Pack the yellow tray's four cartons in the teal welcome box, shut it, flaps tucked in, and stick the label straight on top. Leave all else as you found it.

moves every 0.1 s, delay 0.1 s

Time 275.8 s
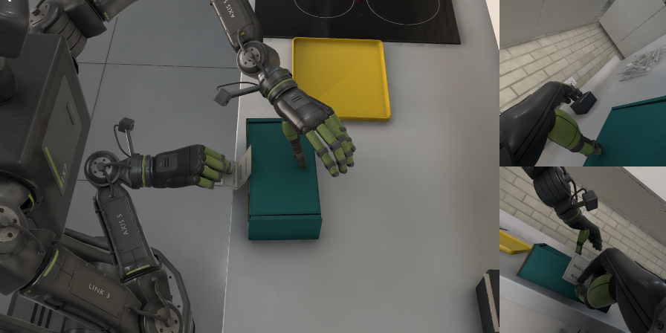C554 R491743422577564509564424493000t516541621i517554623m507543567r490540560l479540554e460758351 L533724414537576446456565562095t517504624i521394624m504394625r487393622l472396603e472681519

Rt500497501i500502501 Lt496503499
R500498499t500497501i500503501m500501499r500502499
Ri499503501m500501501r500501501l500500501
Rt499492502i498507502m499500508r500499507l500499506 L500502499t496503499
Rt499491502
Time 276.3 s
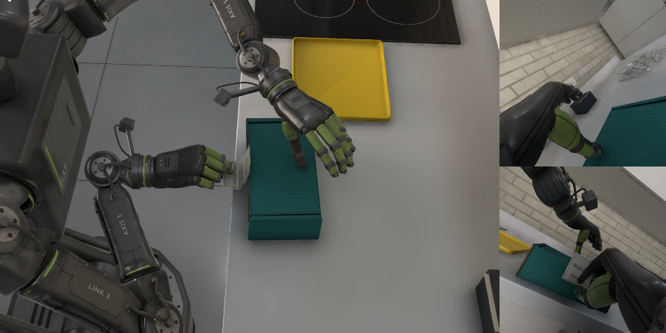C554 R491742421577564509564424493000t516538623i516558625m507544566r490542559l478540553e460758351 L533724414537576446456565562095t517505624i521394624m504394625r487393622l472396603e472681519

Rt499491502 Lt496503499
Ri500501500m500500502r500500502l500500502
Rm500500502r500500502l501500501
Rr500500501 L499499499500500500500
Rt501501500
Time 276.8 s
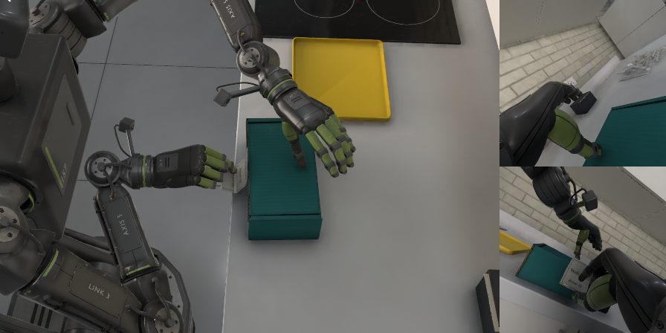C554 R491742421577564509564424493011t514528625i515563626m506543574r490540566l479539559e460758351 L533725414537576446456565562096t516505624i521394624m504394625r487393622l472396603e472681519

hold
Rt501502500 L499500500
Rt500502500
Rt500502499 Lt499502500
Rt500502499
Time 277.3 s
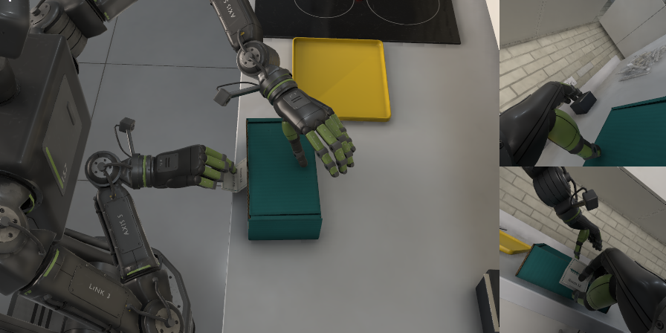C554 R491742421577564509564424493009t515530625i515563626m506544574r490540566l479539559e460758351 L533724414537576446456565562096t514506623i521394624m504394625r487393622l472396603e472681519

Rt500502499 Lt500502499
Rt500501500 Lt500502499
hold
Lt500502500
Lt501502500
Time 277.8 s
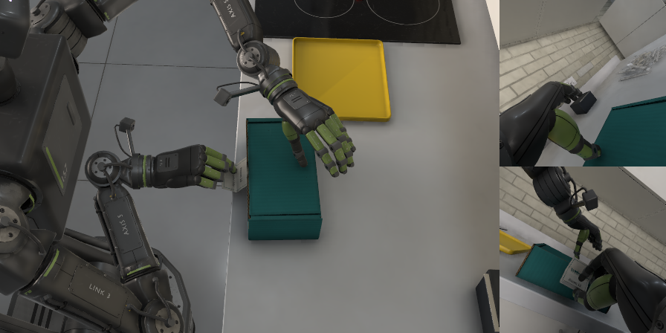C554 R491742421577564509564424493007t515532624i515563626m506544574r490540566l479539559e460758351 L533724414537576446456565562096t515506623i521394624m504394625r487393622l472396603e472681519

hold
hold
hold
hold
Lt501503499
hold
Lt502503500
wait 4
Lt502503499
hold
Lt502502499
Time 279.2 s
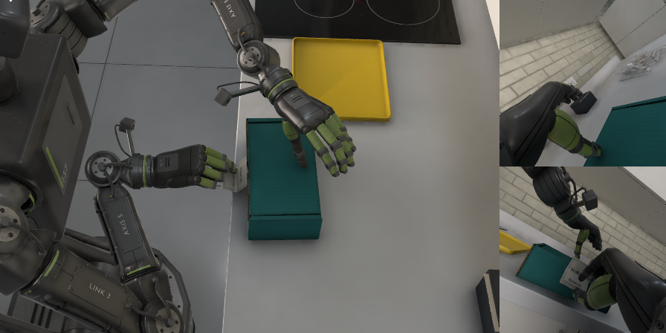C554 R491742421577564509564424493007t515532624i515563626m506544574r490540566l479539559e460758351 L533724414537576446456565562096t516505623i521394624m504394625r487393622l472396603e472681519

Lt502502500
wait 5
Lt502503499
hold
hold
Lt502502500
hold
hold
hold
hold
Lt502503499
hold
hold
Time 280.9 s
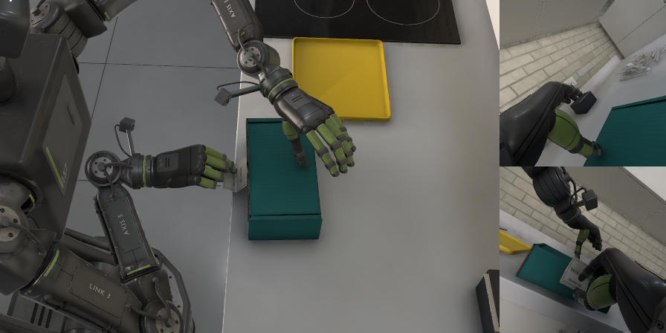C554 R491742421577564509564424493007t515532624i515563626m506544574r490540566l479539559e460758351 L533724414537576446456565562096t516506624i521394624m504394625r487393622l472396603e472681519

hold
hold
hold
hold
hold
hold
Lt501503499
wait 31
Rt500505500i501494500 L499490502
L499481505t500493503i500508502m500505500r500505500l500504502
Rt500505500i501493500 L499478509t498489502i500510502
Rt499505500i500494500 L499482513t498492501i500508501m500505500r500504500l500504502
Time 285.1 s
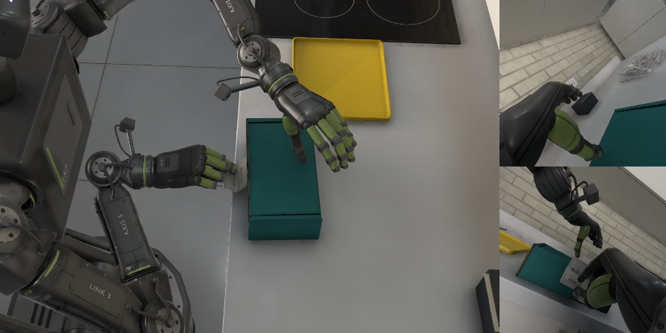C554 R491742421577564509564424493000t515536624i516558626m506544574r490540566l479539559e460758351 L533720416537576446456565562091t516504625i521399625m504397625r487397622l473400605e469678521

Ri500494499 L499487518t499498499i500505500m500505500r500504500l500505502
Rt500505500 L499493521t500499499i500504500m500505500r500504500l499505502
Rt501501499i501497499 L498496521t500497500i500504500m500505500r500504500l499506502
R499498499t501507497i501492497m500500499r500500499l500500499 L497498520501500501500t500495500i500504500m500505500r500504500l499505501
R499493499t501511495i502486495m500500497r500500497l500500497 L496500519502500501500t500495500i500504500m500505500r500504500l500503500
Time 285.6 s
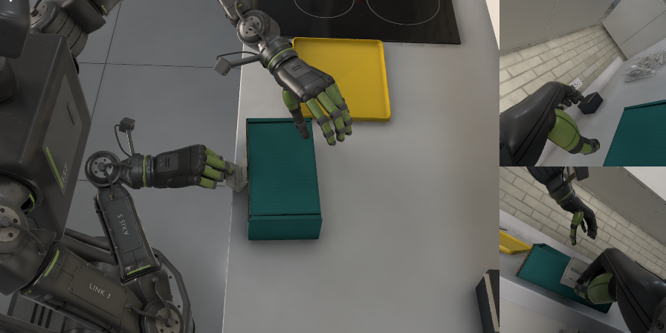C554 R491742422577564509564424493000t515539624i517553626m506544574r490540566l479539559e460758351 L532715426537576446456565562075t515496624i521408626m504405625r487403622l473413610e463679529

R500487499t502514495i503485495e499503505 L496502517502500501500t500496500i500504500m500505500r500504500l500500499
R500485499500500499500m500500497r500500497l501500497e495507507 L495504516503500501500t500496500i500504500m500505500r500504500l499497498
R500484499500500498500t501514495m500500497r500500497e493509507 L494504516503500502500t500496500i500504500m500505500r500504500l499496498
R499480498501499495500m500500497r500500497l501501498e493508505 L494504516503500502500t500496500i500504500m500505500r500504500l499496498
R499475497502498493500m500500497r500500497l500500498e494506503 L494505516t500496500i500504500m500505500r500504500l499492498
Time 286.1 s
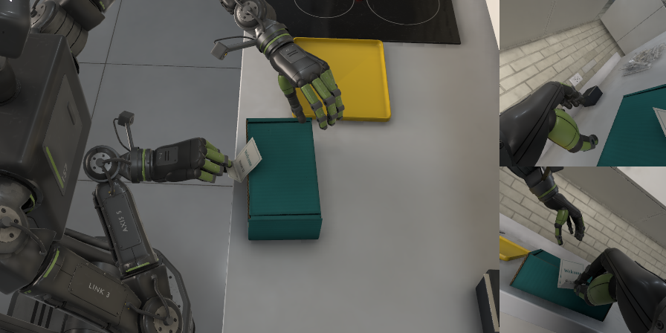C554 R492735422578562510563422493000t516539624i521549625m506544569r490540561l479540555e458761354 L530718436535579450454561565061t515489624i521415626m504413625r487409622l473418611e457678534

R503472498502498492500t502515495m500500497r500500497l500500498e497503503 L495504515502500501500t500496500i500505500m500505500r500505500
R509471499502498492500m500500497l500500498 L495504513503500502500t500496500i500505500m500505500r500505500
R515472499502498493500 L497502508t500497500i500505500m500505500r500505500
R522475499502498493500t504514495m500500497r499501498l500501499 Lt500497500i500505500m500505500r500505500
R529482499503497492500 Lt500497500i500505500m500505500r500505500
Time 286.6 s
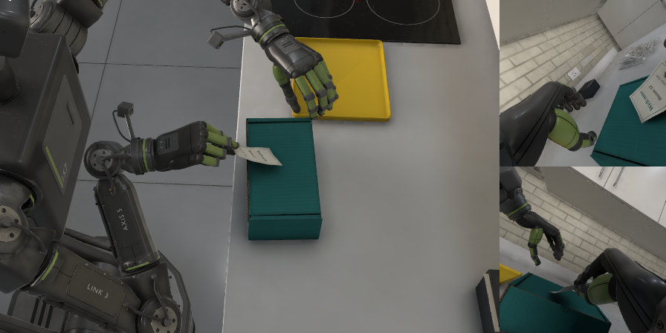C554 R497720422585551515552415493000t514541624i521549625m506544565r491540558l479540552e460758353 L528720443533582453453558567047t515484624i521422626m504421625r487417622l472410609e453679537

R533489499503497492500e505488478 Lt500502500i500505500m500505500r500505500
R530494499503497493500t505514495m500501499r500502499l500501499 Li500506500m500505500r500505500
R523496499502497495500 Li500506500m500505500r500505500
R512498499501498497500 Lt500501500i500506500m500505500r500505500
R503498499 Li500506500m500505500r500505500
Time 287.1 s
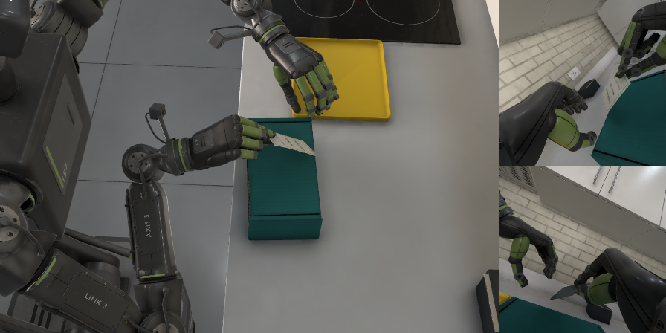C554 R513715422589540521542410492000t515540624i521549625m506545563r490542556l478542551e462754345 L529720443533582453453558567040t515485624i521431626m504429625r487425622l472410609e453679537

Li500506500m500505500r500506500
Rt506514494i499488494 Li500506500m500505500r500506500
Li500506500m500505500r500506500
Li500506500m500505500r500506500
Rt505512495i497486493 Li500506500m500505500r500506500
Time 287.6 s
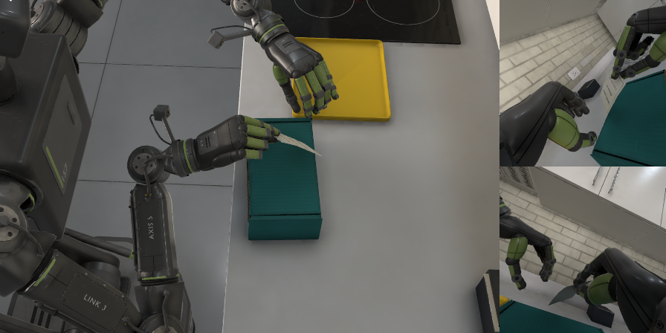C554 R513715422589539522542410491000t517542623i524549625m506545563r490542556l478542551e462754345 L528720443533582453453558567031t515485624i521441626m504437625r488434622l472410609e453679537

R498499499 Li500506500m500505500r500506500
Rt507512496i499486494 Li500506500m500505500r500506500
Ri502489496 Lm500505500r500506500
Lm500505500r500506500
Lm500505500r500506499
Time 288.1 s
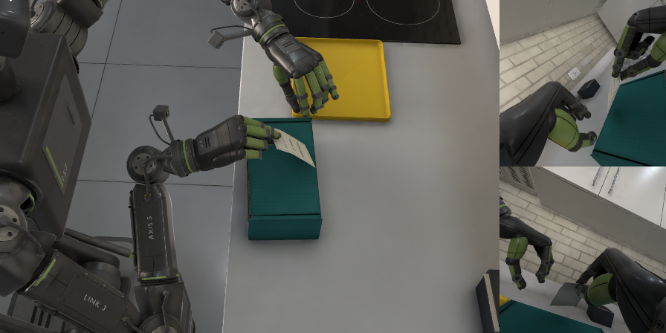C554 R513715422589539522542410491000t514541624i517550625m506545563r490542556l478542551e462754345 L528720443533582453453558567023t515485624i521449626m504445625r488444622l472410609e453679537

Lt500492499i500503498m500501499
Lt501481497i500508497m500502498
Lt500492500i501499500m500502500r500501500l500504500
Lt500496501
Lt499499502l500504500
